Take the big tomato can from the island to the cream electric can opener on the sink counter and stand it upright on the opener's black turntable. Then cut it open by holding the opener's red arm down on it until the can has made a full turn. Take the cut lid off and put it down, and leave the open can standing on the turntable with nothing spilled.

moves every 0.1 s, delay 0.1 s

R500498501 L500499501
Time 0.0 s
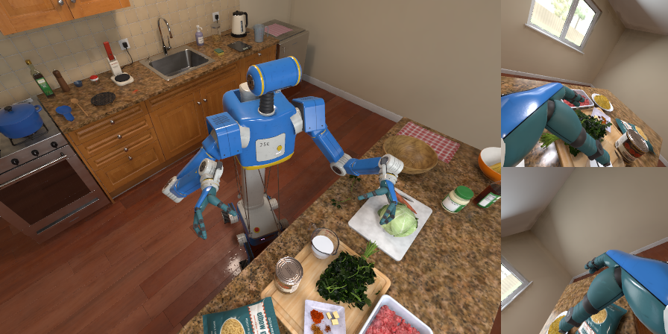C548 R470681354564517425424499435096t515488623i521606624m504606625e409736431 L612710386417535457452496588096t515512623i521394624m504394625e618751484

Rt500499499i500502499
Rt500492497i500509496m500505498
R500499502t499485492i500517490m500512493
Rt501480487i500522484m500520486
Rt501484488i500517487m500515489
Rt498490490i500510490m500510491
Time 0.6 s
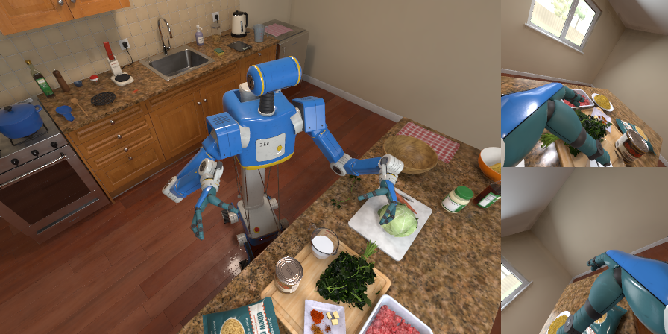C548 R470681354564517425424499435096t515471614i521623615m504621616e409736431 L613710386417535457452495588096t515512623i521394624m504394625e618751484

Rt499496495i500505495m500506495
Rt500498497m500504496
Rm500503498
R500496501 L500496502
R500489501e500491500 L500489502e500491499
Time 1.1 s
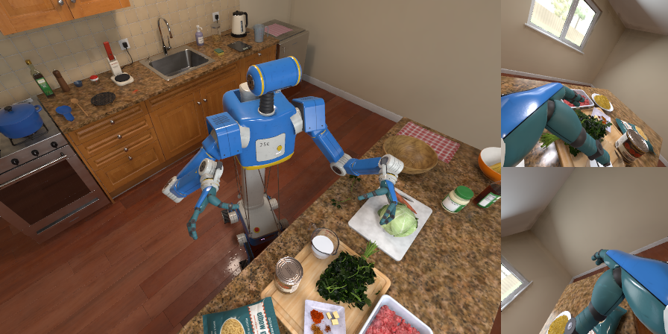C548 R470681354564517425424499435096t515464606i521630607m504630608e409735431 L612710386417535457452495588096t515512623i521394624m504394625e618751484

R500481501e500482500 L500480501e500482499
R500474502e500476499 L500474501e501476499
R500472503e501476497 L500473502e502476498
R500472502e501476497 L500473502e501476498
R500476501e500478499 L500476501e500478499
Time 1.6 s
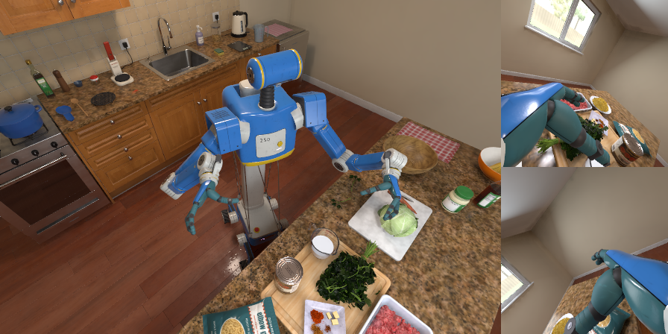C548 R470669354564517425424499435096t515464606i521630607m504630608e409724429 L613698386417535457452495588096t515512623i521394624m504394625e619740484

R499478501e500479501 L500478501e500479500
R499482501e500482503 L500482501e498481501
R500488502e500488505 L500489502e497486502
R500495502 Le498494502
hold
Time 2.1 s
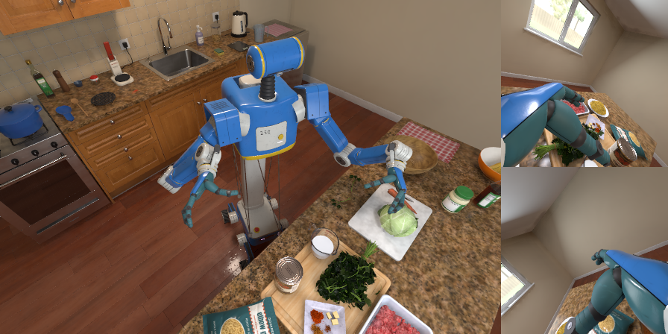C548 R470662355564517425424499435096t515464606i521630607m504630608e409716431 L613691387417535457452496588096t515512623i521394624m504394625e618732485

hold
hold
R502501501 L499498502500500499500
R513517502503500502500 L498503506502498496500
R525534502506500505500 L497508509504495492500
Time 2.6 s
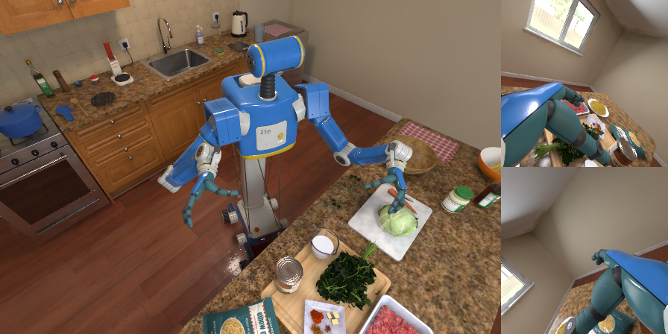C548 R471663354564517425424499435096t515464606i521630607m504630608e409717431 L612691387417536457452496588096t515512623i521394624m504394625e619732485

R532542501507499506500e508506496 L496511511505494490500
R533544501507499507500e509506495 L496512511506494490500
R532545501507499507500e512508494 L496512511506495490500
R531545501508500506500e516510492 L496512511506495490500
R532545501508500506500e518511491 L496512511506494489500
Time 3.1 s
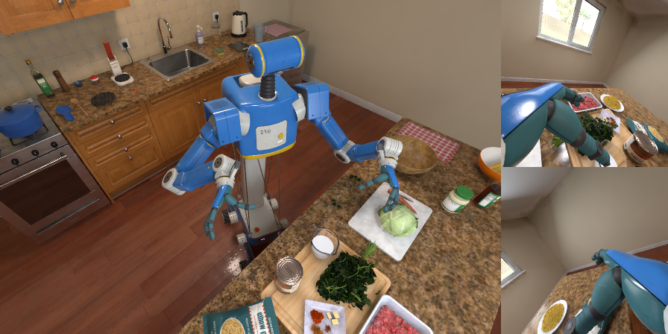C548 R487687354562534429425499434096t515464606i521630607m504630608e415722428 L611698391430554453443497582096t515512623i521394624m504394625e621733492

R531543501508499506500e520511492 L495512511506494490500
R532544501508499506500e522512492 L495512511505495490500
R531544500507499506500e523513493 L496511510505495490500
R532545500507499507500e525513493 L497507507
R531544501508499506500e526512494 L499501503501499498500
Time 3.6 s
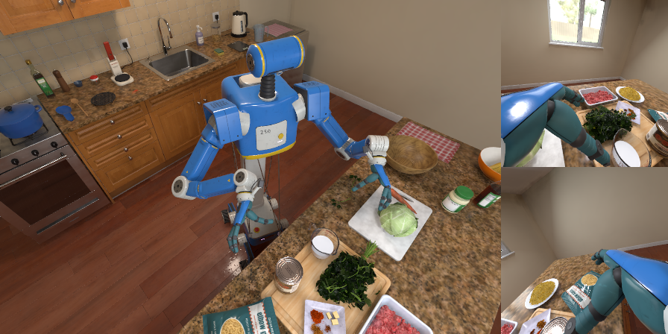C548 R504712354557550435425499434096t515464606i521630607m504630608e427728425 L609706396446570453434500575096t515512623i521394624m504394625e622733496

R532544501508499506500e527512495
R529541501507500506500e526511496
R519526501504500504500
hold
hold
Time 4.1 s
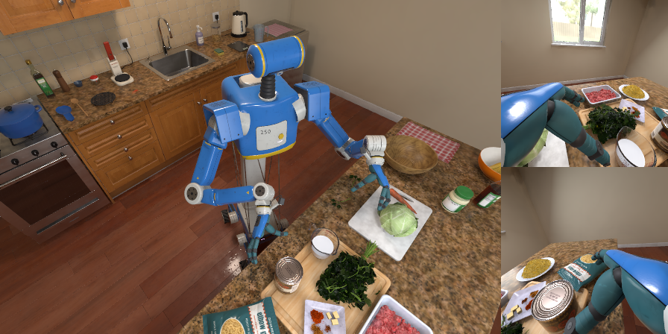C548 R517731354552561441425499433096t515464606i521630607m504630608e437733423 L610706396447570453434500575096t515512623i521394624m504394625e622733497

hold
hold
hold
L499498501
R499498501
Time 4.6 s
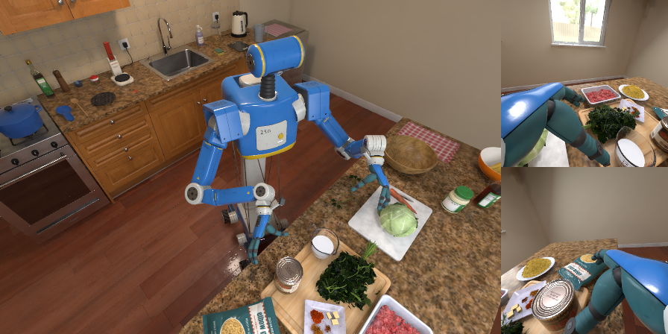C548 R517731354553561441426500433096t515464606i521630607m504630608e437732423 L609706397447570453434500575096t515512623i521394624m504394625e622733497

hold
R498498501 L498498501
hold
R499498501 L499498501
R504504497498500497500t500507507i500487510m500488510
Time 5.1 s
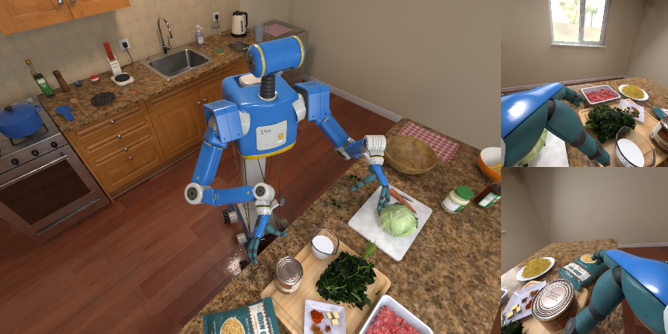C548 R517731354553561441426500433096t515464606i521630608m504630609e436732423 L609706397447570453434500575096t515512623i521394624m504394625e622732496

R511516489493500493500t500512510
R516525484489500490500i500493505m500489508
R518528482488500489500t500506505i500499501m500499500e508512511
R518527481489500489500t500501500i500495502m500498500
R519527480490500490500t500494496i500497502m500499501
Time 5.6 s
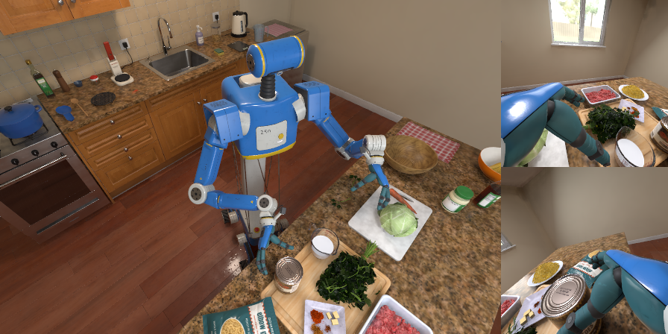C548 R525742346561542433426501433096t515475616i521619616m504619617e440738428 L609706397447570453434500575096t515512623i521394624m504394625e622732496

R518524482491499492500t500498499
R515518485493499495500
R509511491496500497500t500503501
R504504497t500504502e509504503
R500499500t500507503i500494503m500496501
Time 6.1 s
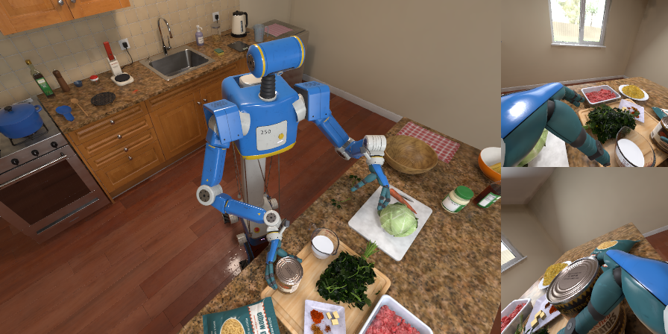C548 R532750339564530429426500433096t515475615i521617617m504618619e448741430 L609706397447570453434500575096t515512623i521394624m504394625e622732496

Rt500500501i500500501m500499500
Rt500500501i500501500m500501500
Rt500503502i500497503m500497503
R500499500i500493503
Rt500505502i500492504m500495503
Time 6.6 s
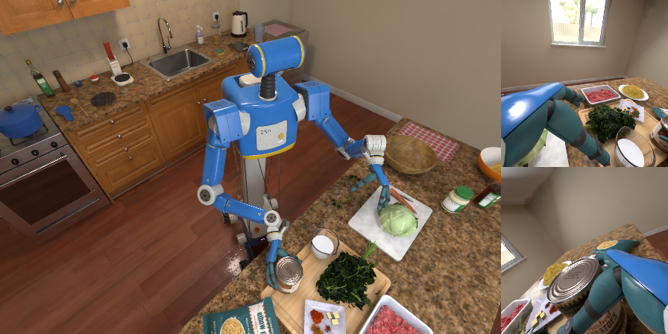C548 R532750338564530429426500433096t515480619i521610622m504613622e448741430 L609706397447570453434500575096t515512623i521394624m504394625e622732496

R500499500i500491504m500494503
Rt500502501i500496502m500495503
Rt500497498i501500500m500495502
Rt500496498m500495502
Ri500502499m500495501
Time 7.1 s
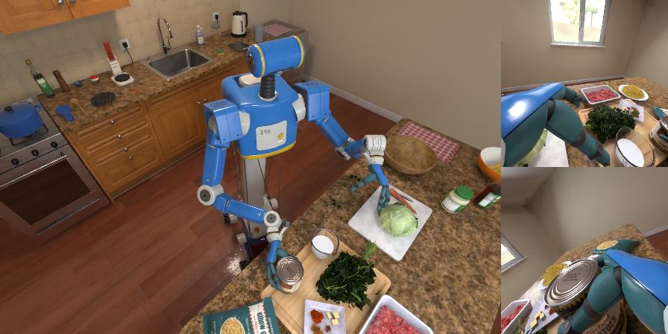C548 R531750338564530429426500433096t515479618i522606624m504606625e448741430 L609706397447570453434500575096t515512623i521394624m504394625e622732496

Rm500496500
Rm500496500
Rm500495500
Rm500495500
Rm500495500
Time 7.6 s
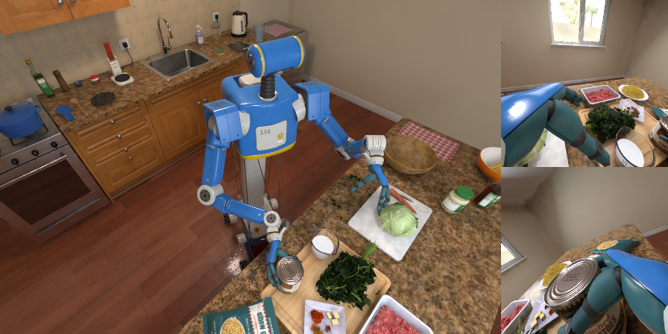C548 R531750338564530429426500433096t515478618i521606624m504598625e448741430 L609706397447570453434500575096t515512623i521394624m504394625e622732496

Rm500495500
Rm500495500
Rt501501500i500501499m499500500
Rt500513504i500491503m500497500
Rt500525506i499483504m500492500
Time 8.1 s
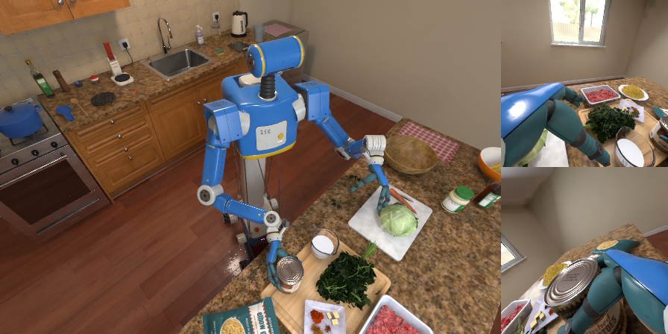C548 R531750338564530429426500433096t515483619i521603625m504595625e448741430 L609706397447570453434500575096t515512623i521394624m504394625e622732496

Rt500532506i499477504m501487499
Rm500487499
Rm500486499
Rm500484499
Rt498523502i500479503m500482499
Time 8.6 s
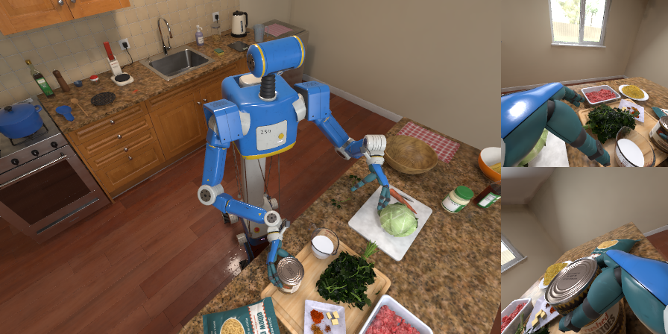C548 R532750339564530429426500433096t516489623i521601625m504598625e448742430 L609706397447570453434500575096t515512623i521394624m504394625e622732496

hold
hold
R499495500499500498500t497521502i500480504
R498491500497500497500e503505506
R498486501495500496500e505507509
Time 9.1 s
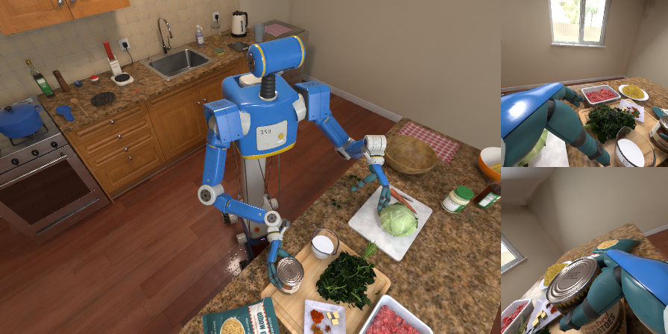C548 R532749338565527429426501433096t514489623i521605624m503599625e449742431 L609706396447570453434500575096t515512623i521394624m504394625e622733496

R498483502495500495500e504506509
R500486503
R499490503498500499500t503520502i499475505m502480500
hold
hold
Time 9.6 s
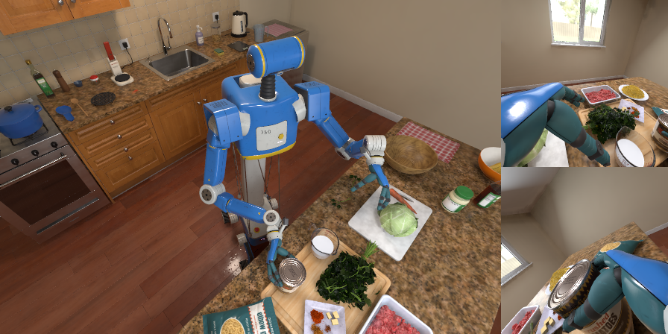C548 R532745338566521428426500433095t511490623i521602626m503599625e450744433 L609706396447570453434500575096t515512623i521394624m504394625e622732496

R499488502
R499477502
R499466502t504518502i498478504m502480500
R499462503e500493489
R499457508500499499500e497492488
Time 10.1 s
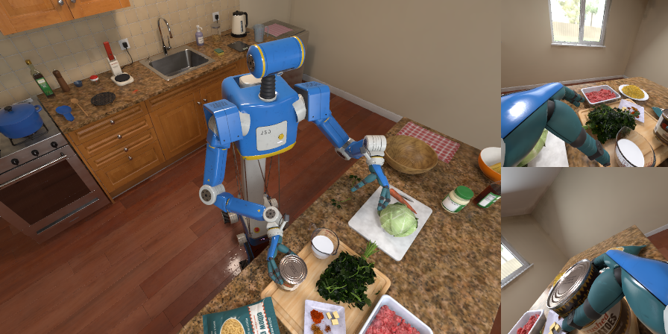C548 R532732338566521428426500433096t513489623i521602626m502598626e449742431 L609706396447570453434500575096t515512623i521394624m504394625e622732496

R499455515500497499500e494492490
R498460526500493500500e488495497
R498468536499491500500e482497503
R498477543499490500500t503518502i499477504m502481499e479499508
R498478546500489500500e478499509
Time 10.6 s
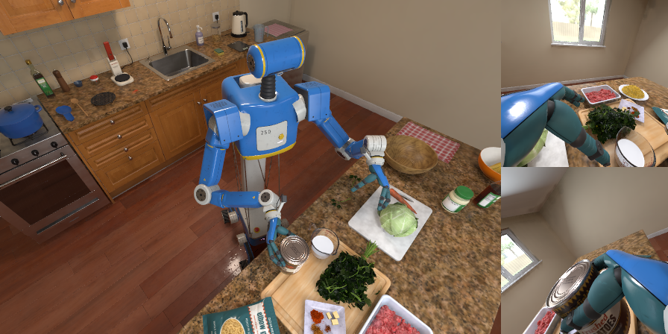C548 R532718352574521436435500424095t513489623i520601626m502598626e442740431 L609706396447570453434500575096t515512623i521394624m504394625e622732496

R498481544500489500500e479498509
R498483541500489499500e481497508
R499486534500491499500e485497506
R499488526499494500500e490498504
R499492515499497500500e495498501
